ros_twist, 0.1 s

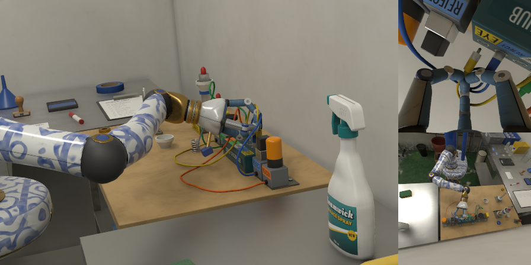R 740 85 108, 93 -21 -29, 22 98 0, 1, tips 0 -10 133, 4 7 132, -6 4 131. Base. Camera 353 -1364 535, 16 95 -28, 98 -19 -9

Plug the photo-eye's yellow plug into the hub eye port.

twist: {linear: {x: 0.002, y: -0.004, z: -0.007}, angular: {x: -0.02, y: 0.04, z: 0.00}}
gripper: {position: 0.000}
thumb: {thumb_x: 0.000, thumb_y: 0.000, thumb_z: 0.000}
index: {index_x: 0.000, index_y: 0.000, index_z: 0.000}
middle: {middle_x: 0.000, middle_y: 0.000, middle_z: 0.000}
cmd_vel: {linear: {x: 0.000, y: 0.000}, angular: {z: 0.00}}
